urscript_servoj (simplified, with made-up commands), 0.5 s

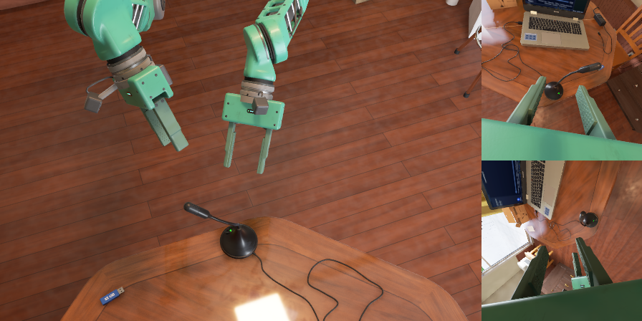R joints 18 22 47 61 160 125 18, 643 -338 361, 53 25 -81, -76 -28 -58, 50. L joints -36 31 22 54 158 70 164, 643 -214 229, 62 -40 -68, -54 -84 0, 55. Torso joints 381. Camera 1163 -400 1039, -54 19 -82, 33 94 0
right: servoj([0.3059, 0.3813, 0.8152, 1.0569, 2.7918, 2.1822, 0.3158])
right: rq_move(132)
left: servoj([-0.6229, 0.5433, 0.3862, 0.9380, 2.7564, 1.2227, 2.8672])
left: rq_move(120)
set_torso([0.381])

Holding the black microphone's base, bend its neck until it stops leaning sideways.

right: servoj([0.3058, 0.3839, 0.8187, 1.0534, 2.7890, 2.1875, 0.3140])
left: servoj([-0.6230, 0.5441, 0.3876, 0.9412, 2.7544, 1.2296, 2.8645])
set_torso([0.342])
